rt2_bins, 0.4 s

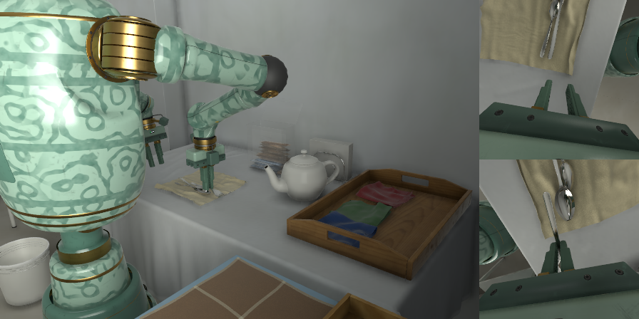R 375 -52 60, 0 1 -100, 100 -10 0, 7. L 379 221 79, 1 -24 -97, -100 0 -1, 28. Base. Camera -332 -884 495, 68 66 -31, 69 -72 -5

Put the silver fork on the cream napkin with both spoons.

0 145 187 129 126 129 137 243 128 128 128 128 128 128 189 128 128 128
